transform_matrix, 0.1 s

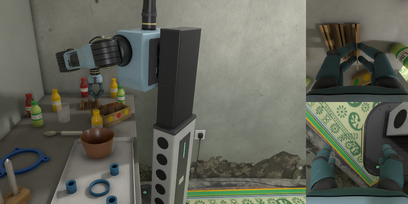R -9 -258 431, -25 0 -97, 0 100 0, 112, tips 19 -66 131, 19 66 131, -19 66 131, -19 -66 131. L 473 -60 869, 0 0 -100, -70 -72 0, 0, tips 18 7 131, 19 -9 132, -19 -8 131, -19 10 131. Base. Camera -521 812 1359, 51 -77 -38, -83 -56 3
right matrix: -0.969 -0.001 -0.245 -0.009 -0.002 1.000 0.001 -0.258 0.245 0.001 -0.969 0.431; gripper: 0.112; thumb: 0.019 -0.066 0.131; index: 0.019 0.066 0.131; middle: -0.019 0.066 0.131; ring: -0.019 -0.066 0.131
left matrix: 0.718 -0.696 -0.001 0.473 -0.696 -0.718 0.001 -0.060 -0.001 0.000 -1.000 0.869; gripper: 0.000; thumb: 0.018 0.007 0.131; index: 0.019 -0.009 0.132; middle: -0.019 -0.008 0.131; ring: -0.019 0.010 0.131
base: 0.000 0.000 0.000

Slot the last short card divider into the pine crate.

right matrix: -0.969 -0.001 -0.245 -0.009 -0.001 1.000 0.000 -0.258 0.245 0.000 -0.969 0.431
left matrix: 0.718 -0.696 -0.001 0.472 -0.696 -0.718 0.001 -0.060 -0.001 0.000 -1.000 0.888; thumb: 0.018 -0.006 0.124; index: 0.019 0.011 0.121; middle: -0.019 0.008 0.122; ring: -0.019 -0.008 0.122
